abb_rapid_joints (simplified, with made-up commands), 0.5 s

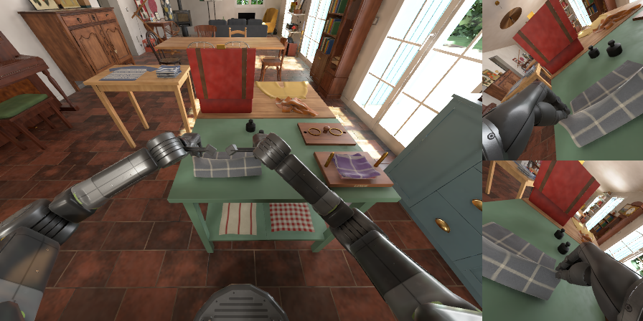R joints 52 15 -45 107 6 -91 48, 571 -60 104, 27 1 -96, 96 -2 27, 0, tips 16 43 126, 22 53 126, 4 48 126, -12 47 121, -28 49 109. L joints 63 41 -58 112 26 -77 58, 574 162 104, 27 -2 -96, -96 3 -27, 0, tips 12 -45 125, 22 -47 124, 4 -51 127, -12 -47 122, -28 -49 109. Torso joints 238. Base. Head 0 40. Camera 124 1 528, 70 0 -71, 0 -100 0
T_ROB_R: MoveAbsJ [52.1,15.3,-45.3,106.5,6.1,-91.5,48.2], v10, fine, tool0;
T_ROB_R: g_MoveTo 0.0;
T_ROB_R: Set_thumb [16.1,42.8,125.7];
T_ROB_R: Set_index [21.8,52.8,126.4];
T_ROB_R: Set_middle [4.1,48.4,125.7];
T_ROB_R: Set_ring [-12.3,47.2,121.1];
T_ROB_R: Set_little [-28.0,49.1,109.4];
T_ROB_L: MoveAbsJ [62.9,41.4,-58.3,111.5,26.0,-76.6,57.9], v10, fine, tool0;
T_ROB_L: g_MoveTo 0.0;
T_ROB_L: Set_thumb [11.8,-44.7,124.5];
T_ROB_L: Set_index [21.5,-46.8,124.4];
T_ROB_L: Set_middle [4.1,-50.6,127.4];
T_ROB_L: Set_ring [-12.3,-46.8,121.7];
T_ROB_L: Set_little [-27.9,-49.0,109.2];
Set_torso [237.9];
Set_base [0.0,0.0,0.0];
Set_head [-0.1,40.1];

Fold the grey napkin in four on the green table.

T_ROB_R: MoveAbsJ [63.8,6.7,-40.6,72.2,21.1,-87.9,36.9], v300, fine, tool0;
T_ROB_R: g_MoveTo 0.5;
T_ROB_R: Set_thumb [16.8,65.3,117.2];
T_ROB_R: Set_index [19.6,39.4,121.3];
T_ROB_R: Set_middle [4.8,42.7,122.9];
T_ROB_R: Set_little [-27.8,49.8,109.4];
T_ROB_L: MoveAbsJ [72.3,27.4,-58.6,77.0,44.4,-77.3,39.2], v300, fine, tool0;
T_ROB_L: Set_thumb [16.4,-63.0,116.9];
T_ROB_L: Set_index [20.2,-40.3,121.5];
T_ROB_L: Set_middle [4.7,-42.2,123.2];
T_ROB_L: Set_ring [-12.3,-47.6,121.7];
T_ROB_L: Set_little [-27.8,-49.8,109.2];
Set_base [0.0,-0.2,0.0];
